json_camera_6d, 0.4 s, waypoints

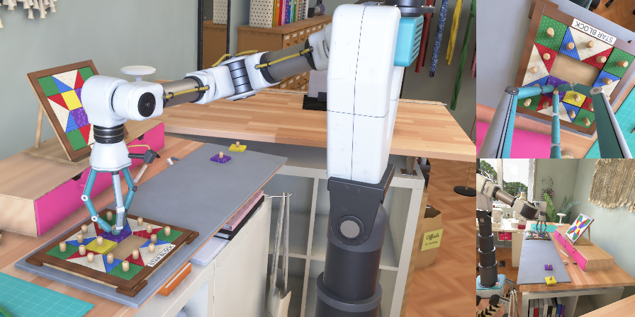R -266 151 1075, -3 93 35, -53 28 -80, 10, tips 0 -11 197, 9 5 196, -10 6 196. Base. Camera 572, 4 -93 -36
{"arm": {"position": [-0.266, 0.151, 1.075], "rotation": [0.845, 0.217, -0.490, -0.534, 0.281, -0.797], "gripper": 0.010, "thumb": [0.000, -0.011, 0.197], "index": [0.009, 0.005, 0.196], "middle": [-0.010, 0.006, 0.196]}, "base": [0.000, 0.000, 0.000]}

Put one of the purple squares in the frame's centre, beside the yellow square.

{"arm": {"position": [-0.250, 0.105, 1.092], "rotation": [0.845, 0.218, -0.489, -0.534, 0.280, -0.798], "gripper": 0.029, "thumb": [0.000, -0.021, 0.199], "index": [0.018, 0.010, 0.200], "middle": [-0.018, 0.010, 0.200]}, "base": [0.000, 0.000, 0.000]}
